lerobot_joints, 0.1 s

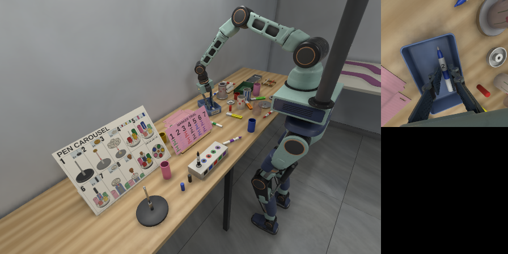R joints 6 66 19 82 -37 48 55, 557 13 790, -12 -16 -98, -39 -90 20, 21. Torso joints 432. Base. Camera -157 963 1491, 56 -57 -60, -75 -65 -8
{"j1.pos": 6.5, "j2.pos": 65.9, "j3.pos": 18.9, "j4.pos": 81.9, "j5.pos": -36.8, "j6.pos": 47.8, "j7.pos": 54.8, "grip.pos": 15, "t1.pos": 432.3, "forward.pos": 0.0, "left.pos": 0.0, "turn_left.pos": 0.0}

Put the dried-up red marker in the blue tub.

{"j1.pos": 6.5, "j2.pos": 65.6, "j3.pos": 18.9, "j4.pos": 82.0, "j5.pos": -36.7, "j6.pos": 47.9, "j7.pos": 54.8, "grip.pos": 21, "t1.pos": 432.4, "forward.pos": 0.0, "left.pos": 0.0, "turn_left.pos": 0.0}
